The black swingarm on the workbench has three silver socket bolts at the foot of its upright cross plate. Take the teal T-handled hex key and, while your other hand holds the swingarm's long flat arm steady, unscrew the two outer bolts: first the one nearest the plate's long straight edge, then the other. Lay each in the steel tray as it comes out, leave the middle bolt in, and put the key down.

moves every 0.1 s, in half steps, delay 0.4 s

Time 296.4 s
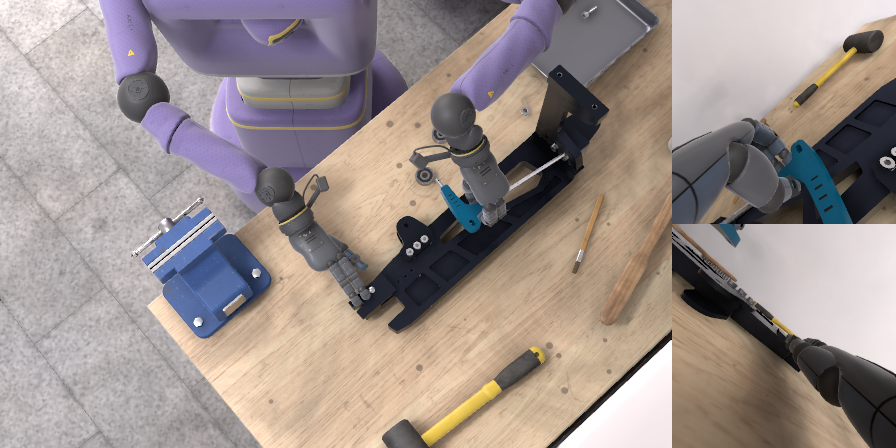C570 R477921374523591466549459423026t551588563i526630584m507630584e394881449 L539892392500600498439502580011t517475605i526448606m507448606e572855473

Ri496486513m496487513 L474496515500516504500e502494510
Ri496486513m496487513 L478494515499514503500
Ri496486513m496487512 L486496509499510503500
Ri496486513m496487512 L493496503
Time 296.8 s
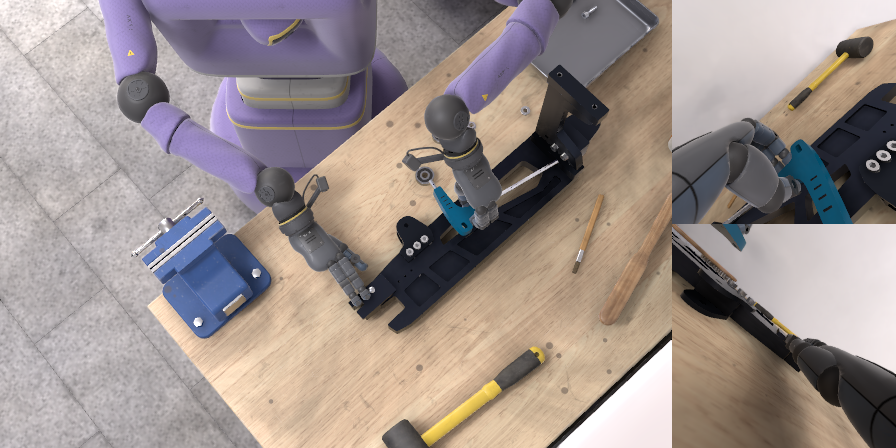C570 R477921374523591466549459423026t551588563i526630585m507630585e394881449 L535892392498600498444501583011t517475605i526448606m507448606e571854473

Ri496486513m496487512
Ri496487513m496487512
Ri496487513m496487512
Ri496487513m496488512 L508488503495498504500
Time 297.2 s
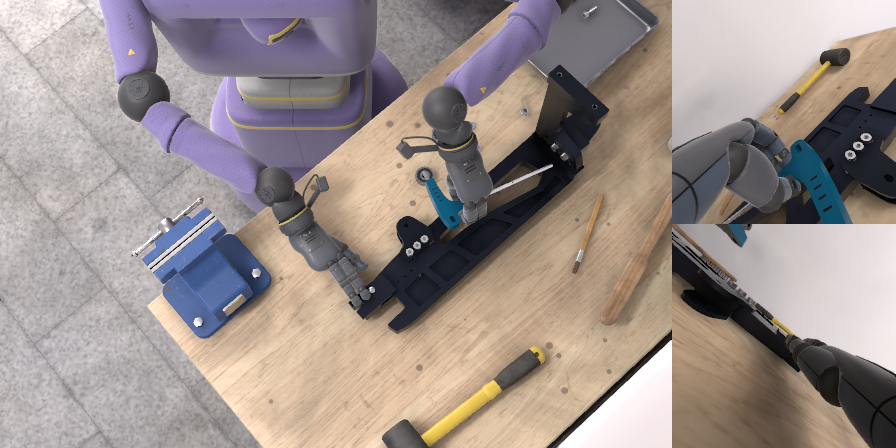C570 R477921374523591466549459423026t551588563i526629585m507629585e394881449 L532892394496600498450500587011t517475605i526448606m507448606e572854474

Ri496487513m496487512 L523472507489496514500
Ri496487513m496487513 L533462509488494521500
Ri496487513m496487512 L535462508489492523500
Ri496487513m496487512 L525472506490494516500
Ri496487513m496487512 L513484505494498507500
